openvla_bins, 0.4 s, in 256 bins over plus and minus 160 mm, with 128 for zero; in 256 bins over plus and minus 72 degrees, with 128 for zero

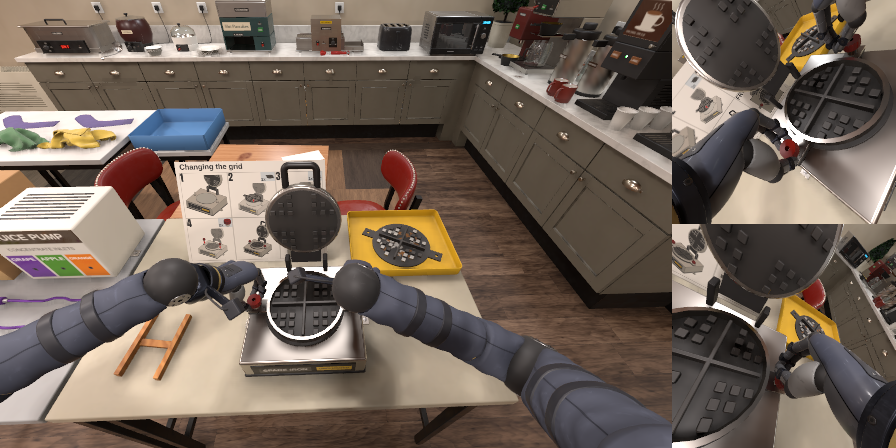R 32 162 621, -2 72 70, 19 -68 71, 0, tips 24 52 117, 23 60 123, 8 62 128, -10 42 57, -22 41 51. L -190 171 613, 0 72 69, -48 61 -63, 19, tips 18 -29 124, 23 -66 127, 5 -60 124, -10 -42 56, -22 -42 51. Base. Camera 1464, 0 -72 -69

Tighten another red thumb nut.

130 118 117 129 110 111 127 124 105 131 128 139 130 128 145 130 128 127 132 128 127 133 127 115 115 128 131 131 92 125 137 128 128 120 127 128 117 128 128 128 130 128 128 128 128 128 128
